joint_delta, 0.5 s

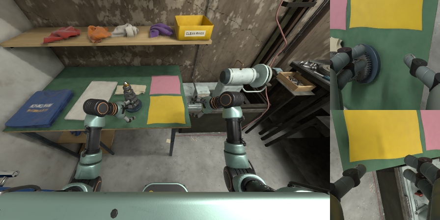R joints 15 10 114 36 -96 15, 549 -170 902, 44 45 -77, 89 -12 44, 56, tips 0 -37 146, 12 36 147, -12 35 146. L joints 8 12 121 31 -92 13, 532 190 892, 52 -35 -78, -85 -10 -52, 56, tips 0 37 146, 12 -36 146, -12 -36 146. Torso joints 661. Base. Head 0 52. Camera 127 -3 1416, 62 0 -78, 0 -100 0

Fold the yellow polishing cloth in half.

R498505502505502502501t500500500i500500500m500500500 L500496503496497499501t500500500i500500500m500500500 B497490499
